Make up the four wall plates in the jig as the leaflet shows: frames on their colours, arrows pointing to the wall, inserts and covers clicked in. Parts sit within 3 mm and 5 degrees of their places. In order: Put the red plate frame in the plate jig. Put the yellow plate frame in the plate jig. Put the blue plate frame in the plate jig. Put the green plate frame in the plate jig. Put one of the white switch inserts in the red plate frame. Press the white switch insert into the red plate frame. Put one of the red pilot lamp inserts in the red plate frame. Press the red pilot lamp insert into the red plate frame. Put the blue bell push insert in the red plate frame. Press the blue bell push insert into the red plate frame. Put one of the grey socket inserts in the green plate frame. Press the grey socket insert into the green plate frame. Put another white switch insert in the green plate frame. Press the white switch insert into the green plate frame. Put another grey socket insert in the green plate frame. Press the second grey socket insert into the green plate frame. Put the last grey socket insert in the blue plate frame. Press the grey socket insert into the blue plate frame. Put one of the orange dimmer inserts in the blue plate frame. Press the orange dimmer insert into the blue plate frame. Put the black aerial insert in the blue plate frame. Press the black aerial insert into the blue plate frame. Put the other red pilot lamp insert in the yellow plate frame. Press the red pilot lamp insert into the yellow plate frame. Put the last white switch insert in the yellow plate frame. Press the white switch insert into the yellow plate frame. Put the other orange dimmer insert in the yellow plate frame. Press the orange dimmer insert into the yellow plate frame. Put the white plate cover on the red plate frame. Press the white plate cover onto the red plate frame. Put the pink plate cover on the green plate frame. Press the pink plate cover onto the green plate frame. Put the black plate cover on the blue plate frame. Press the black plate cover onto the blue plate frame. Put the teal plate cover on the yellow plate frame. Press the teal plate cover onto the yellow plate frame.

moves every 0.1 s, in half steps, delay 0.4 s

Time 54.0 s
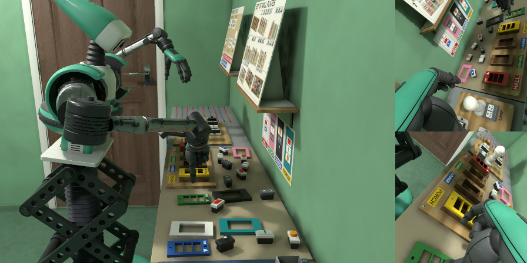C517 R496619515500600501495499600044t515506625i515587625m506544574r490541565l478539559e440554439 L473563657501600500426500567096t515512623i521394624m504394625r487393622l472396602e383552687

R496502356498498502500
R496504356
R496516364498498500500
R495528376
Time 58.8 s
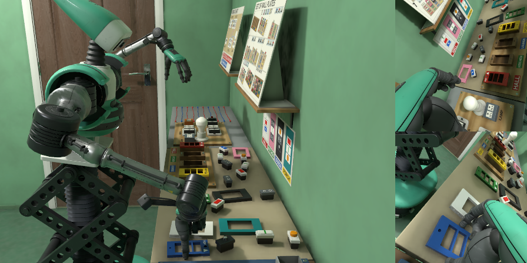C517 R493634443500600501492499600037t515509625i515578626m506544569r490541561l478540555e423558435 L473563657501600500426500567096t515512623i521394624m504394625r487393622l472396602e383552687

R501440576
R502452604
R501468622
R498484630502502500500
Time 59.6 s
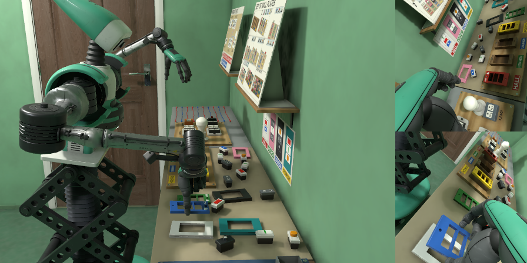C517 R493617469500600500492500600037t515509625i515578626m506544568r490541561l478540555e418556434 L473563657501600500426500567096t515512623i521394624m504394625r487393622l472396602e383552687

R500500636e571498515
R500500636
R502500634
R500502634502502500500
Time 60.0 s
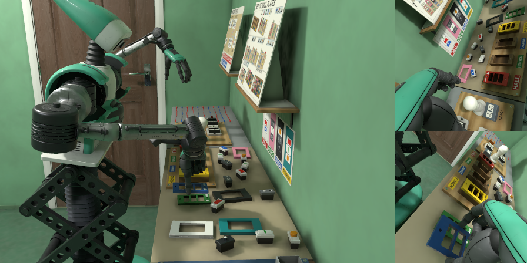C517 R493617497500600501493499600037t515509625i515578626m506544568r490541561l478540555e424556435 L473563657501600500426500567096t515512623i521394624m504394625r487393622l472396602e383552687

R500502634e598494550
R500502636e601490562
R500504632e599490574
R501510624e589496578
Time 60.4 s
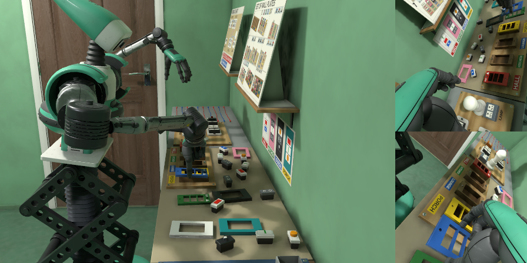C517 R494617521500600500494500600037t515508625i515578625m506544568r490541561l478540555e440556439 L473563657501600500426500567096t515512623i521394624m504394625r487393622l472396602e383552687

R501514606502502500500e573500575
R500518582e553502562
R502518554
R501514526
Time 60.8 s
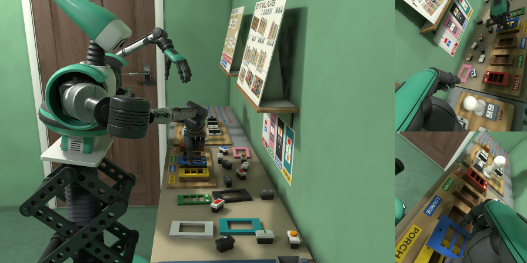C517 R494618552500600500494500600037t515508625i515578625m506544568r490541561l478540555e461554452 L473563657501600500426500567096t515512623i521394624m504394625r487393622l472396602e383552687

R502508508
hold
hold
hold
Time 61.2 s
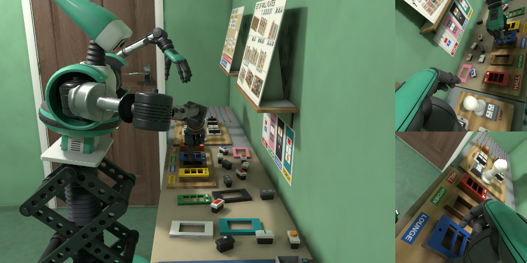C517 R494621568500600501495499600037t515508625i515578625m506544568r490541561l478540555e473554465 L473564657501600500426500567096t515512623i521394624m504394625r487393622l472396602e383552687

R500502500500500496500
R500506504498500490500
R498508504499500486500
R500508504
R500510500
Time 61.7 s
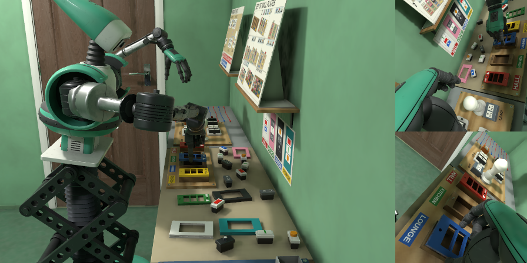C517 R494622568500600501495499600037t515508625i515578625m506544568r490541561l478540555e474555466 L473563657501600500426500567096t515512623i521394624m504394625r487393622l472396602e383552687

R500512500
R500510500
R500510500
R500508500
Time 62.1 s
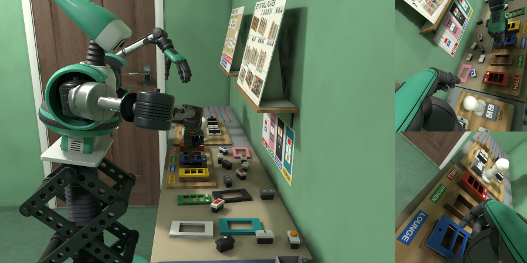C517 R494623569507600500495500600037t515508625i515578625m506544568r490541561l478540555e474554466 L473563657501600500426500567096t515512623i521394624m504394625r487393622l472396602e383552687

R500504500
hold
hold
R500502500t500503500i500498500
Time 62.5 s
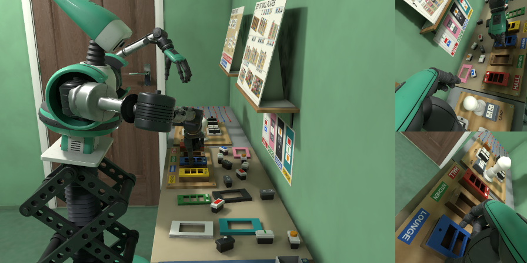C517 R495625569507600500495500600037t515508625i515578625m506544568r490541561l478540555e474555467 L473563657501600500426500567096t515512623i521394624m504394625r487393622l472396602e383552687

Rt500501500i500499500
R500502500t500499500i500501500
R500500500t500498500i500502500
R500494500t500498500i500502500
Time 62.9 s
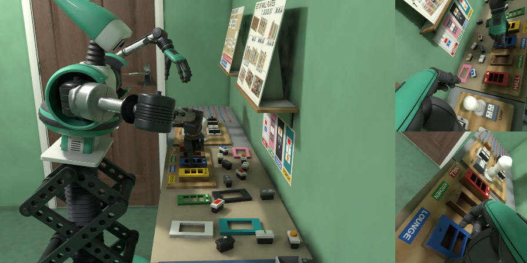C517 R495626569507600500495500600037t516508625i515578625m506544568r490541561l478540555e474556467 L473563657501600500426500567096t515512623i521394624m504394625r487393622l472396602e383552687

R500488500t500497500i500503500
R500486500t500497500i500507500m500500502r500500502l500500501
R498488500t500499500m500500504l500500502
R498486500t500502500m500500504r500499503
R500482498m500500503r500500502l500500502
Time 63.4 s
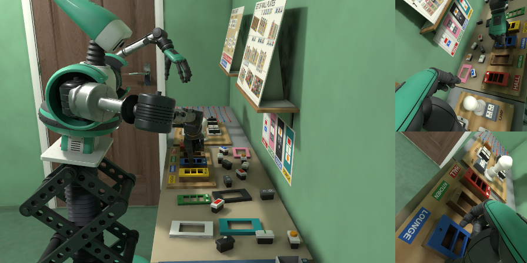C517 R495627569507600500495500600040t515507625i515580625m506544568r490541561l478540555e474556467 L473563657501600500426500567096t515512623i521394624m504394625r487393622l472396602e383552687

R500484498i500501500m500500502r500500502
R500488500r500500502
hold
Rl501499501
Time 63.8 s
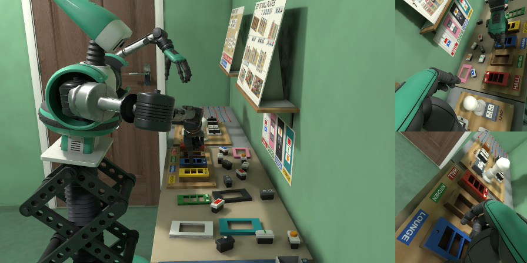C517 R494624569507600500495500600045t515505625i515586625m506544572r490540563l478540557e474555466 L473563657501600500426500567096t515512623i521394624m504394625r487393622l472396602e383552687

hold
hold
Rt500499500i500501500
Rt500496500i500506500
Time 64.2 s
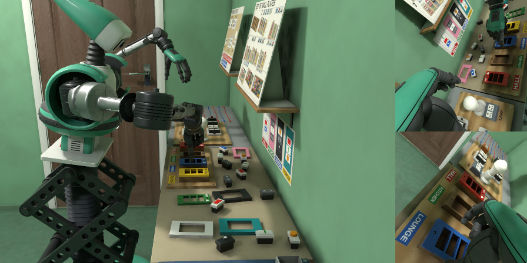C517 R494621569507600500495500600044t515506625i515587625m506544574r490540566l478540558e474554466 L473563657501600500426500567096t515512623i521394624m504394625r487393622l472396602e383552687

Rt500489500i500512500
Rt500485499i500515499
Rt500486498i501511498
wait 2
Rt500499500i500501500
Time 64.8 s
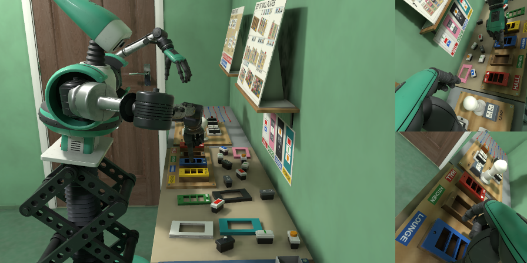C517 R495621569507600500495500600052t515501625i515594626m506544574r490540566l479539559e474554466 L473563657501600500426500567096t515512623i521394624m504394625r487393622l472396602e383552687

hold
hold
hold
R500496496t500505501i500495501
R501494488t500511502i500489502
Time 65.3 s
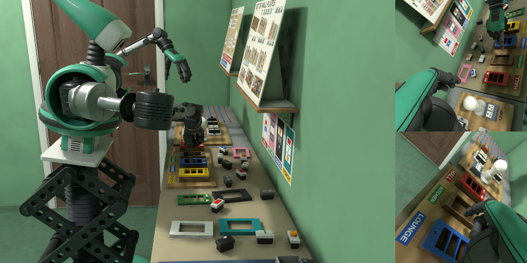C517 R495621569507600500495500600072t515488623i516606624m506544574r490540566l479539559e474554466 L473563657501600500426500567096t515512623i521394624m504394625r487393622l472396602e383552687

R501488466t500511501i500488501e479492473
R502486442500498502500t500511499i500487494e464494454
R506488412t500510494i500489490e445502438
R507494388502498504500t499511487i500488483e423510423
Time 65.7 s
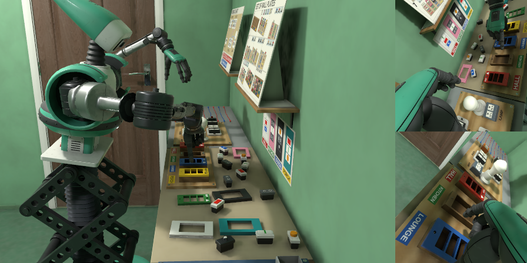C517 R495621568507600500495500600067t515491624i516602625m506544574r490540566l479539559e473554466 L473563657501600500426500567096t515512623i521394624m504394625r487393622l472396602e383552687

R509498374502496504500t501511484i501489488e415514428
R510506368500496506500t501510488i501490493e413512436
R510518366500496506500t501512494i501490499e414510446
R508532368500496506500t501510498i501489500
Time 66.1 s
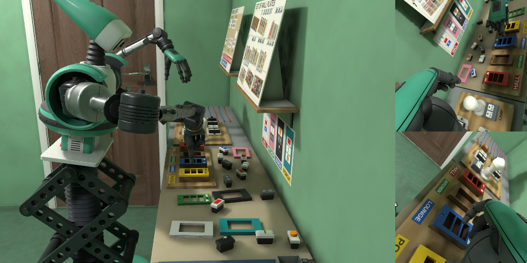C517 R495619557506600501495500600044t515505623i516585620m506544574r490540566l479539559e466553457 L473564657501600500426500567096t515512623i521394624m504394625r487393622l472396602e383552687

R509544376500496504500t501511499i501495500
R509554386500496504500i501495500
R506552408
R505544434t500498500i500497499
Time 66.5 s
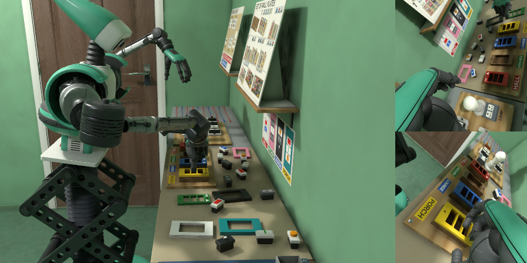C517 R497621527503600503492497600020t516521607i517569608m506544574r490540566l479539559e448556443 L473563657501600500426500567096t515512623i521394624m504394625r487393622l472396602e383552687

R502532464498500502500t500504497i501490495m500500498r500500498l500500499
R501520486t500501500i500499500m500500501r501500500l500500501
Rt500504499i500497499m499500500r500500499l501500500
Rt500500501i499505502m500500501r500500501l500500501
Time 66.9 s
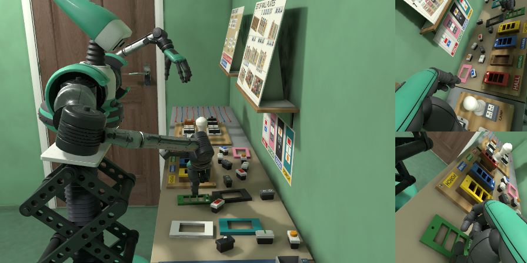C517 R498631505500600504490496599008t517530606i518563608m506544574r490540566l479539559e437558438 L473563657501600500426500567096t515512623i521394624m504394625r487393622l472396602e383552687

hold
hold
R500500500
hold
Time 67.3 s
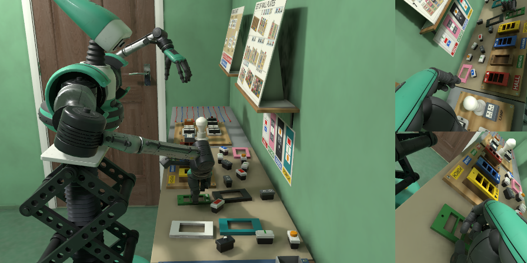C517 R498635502499600503490497599004t517532605i518559606m506543574r490540565l479539559e436559438 L473563657501600500426500567096t515512623i521394624m504394625r487393622l472396602e383552687

R500504500
R500508500500502502500
R500512500
R500512500
R500512500
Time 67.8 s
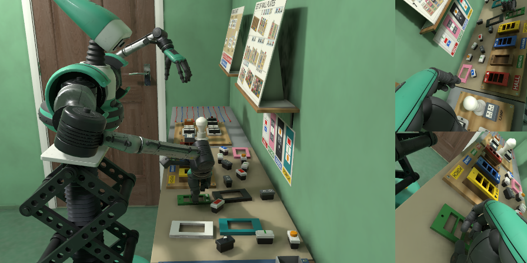C517 R498635502500600503490497599006t517532606i518563607m506543574r490540566l478539560e436559438 L473563657501600500426500567096t515512623i521394624m504394625r487393622l472396602e383552687

R500512500
R500512500
R500510500
R500510500
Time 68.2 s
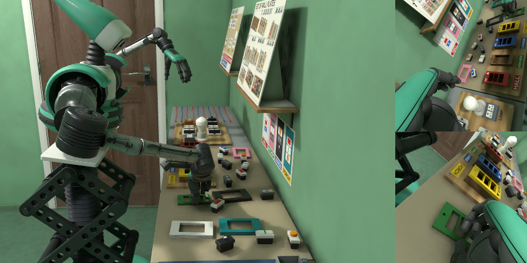C517 R498637502499600503491497600006t517532606i518563607m506543574r490540566l478539560e437560438 L473563657501600500426500567096t515512623i521394624m504394625r487393622l472396602e383552687

R500510500
R500500500
Rt500499501i500500501
hold
